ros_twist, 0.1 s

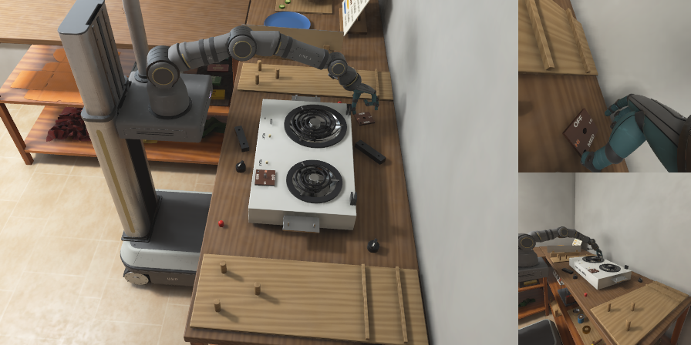R 732 65 43, 13 -27 -96, 95 31 4, 46, tips 12 -1 103, 13 79 103, 5 37 62. Base. Camera 472 -1242 1140, -6 67 -74, 100 8 0

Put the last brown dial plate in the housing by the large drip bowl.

twist: {linear: {x: 0.001, y: 0.001, z: -0.073}, angular: {x: 0.00, y: 0.00, z: 0.00}}
gripper: {position: 0.046}
thumb: {thumb_x: 0.000, thumb_y: 0.000, thumb_z: 0.000}
index: {index_x: 0.000, index_y: 0.000, index_z: 0.000}
middle: {middle_x: 0.000, middle_y: 0.000, middle_z: 0.000}
cmd_vel: {linear: {x: 0.000, y: 0.000}, angular: {z: 0.00}}
